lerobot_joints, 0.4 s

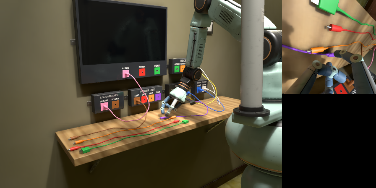R joints 10 47 117 -102 -37 20, 436 67 827, 13 56 -82, 20 79 58, 34, tips 0 28 102, 20 11 147, -20 12 147. Torso joints 312. Base. Camera -368 763 1171, 81 -54 -22, -56 -83 -1
{"j1.pos": 9.9, "j2.pos": 46.6, "j3.pos": 117.3, "j4.pos": -102.1, "j5.pos": -36.9, "j6.pos": 19.6, "grip.pos": 24, "thumb_x.pos": 0.0, "thumb_y.pos": 28.4, "thumb_z.pos": 101.8, "index_x.pos": 20.3, "index_y.pos": 11.2, "index_z.pos": 146.5, "middle_x.pos": -20.3, "middle_y.pos": 11.6, "middle_z.pos": 146.7, "t1.pos": 311.8, "forward.pos": 0.0, "left.pos": 0.0, "turn_left.pos": 0.0}

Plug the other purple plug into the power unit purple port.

{"j1.pos": 9.8, "j2.pos": 48.0, "j3.pos": 116.8, "j4.pos": -100.7, "j5.pos": -36.6, "j6.pos": 18.1, "grip.pos": 24, "thumb_x.pos": 0.0, "thumb_y.pos": 28.6, "thumb_z.pos": 102.0, "index_x.pos": 20.3, "index_y.pos": 11.0, "index_z.pos": 146.7, "middle_x.pos": -20.2, "middle_y.pos": 11.6, "middle_z.pos": 146.7, "t1.pos": 311.8, "forward.pos": 0.0, "left.pos": 0.0, "turn_left.pos": 0.0}
